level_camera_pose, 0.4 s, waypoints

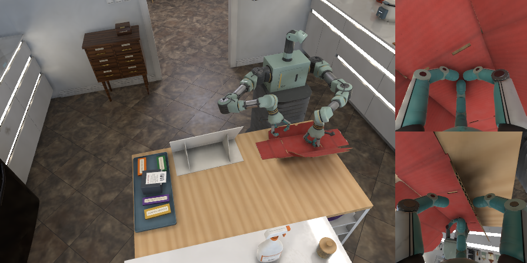R 430 1313 1220, 34 91 -24, 66 -4 75, 49, tips 0 -33 134, 28 16 134, -28 17 134. L 626 1367 1156, 0 100 -1, 16 -1 -99, 10, tips 0 13 133, 12 -7 133, -11 -7 133. Base. Camera 1370, -6 72 69, 100 8 0
R607828555534591476566496575049t500500500i500500500m500500500 L656842539500600499516499401010t500500500i500500500m500500500 B500500500

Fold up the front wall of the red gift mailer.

R605830554533591475564497577050t500500501i500501500m499500500 L656846539500600500516500401029t500499501i514494510m488497508
